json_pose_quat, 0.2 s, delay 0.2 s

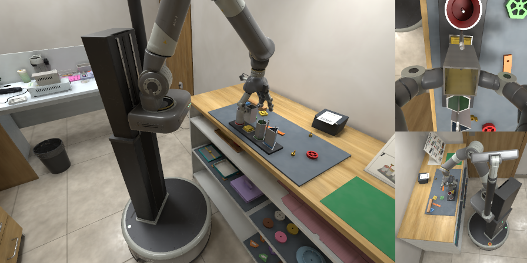R 458 169 135, -1 1 -100, 74 67 0, 34, tips 0 -30 158, 30 94 176, 0 27 160, -30 98 175. Base. Camera 406 -704 605, -20 79 -58, 97 23 -2
{"arm": {"position": [0.458, 0.169, 0.135], "rotation": [0.004, -0.406, -0.914, -0.002], "gripper": 0.034, "thumb": [0.000, -0.030, 0.158], "index": [0.030, 0.094, 0.176], "middle": [0.000, 0.027, 0.160], "ring": [-0.030, 0.098, 0.175]}, "base": [0.000, 0.000, 0.000]}

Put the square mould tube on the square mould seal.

{"arm": {"position": [0.458, 0.169, 0.101], "rotation": [0.002, -0.406, -0.914, -0.004], "gripper": 0.020, "thumb": [0.000, -0.023, 0.155], "middle": [0.000, 0.015, 0.155]}}
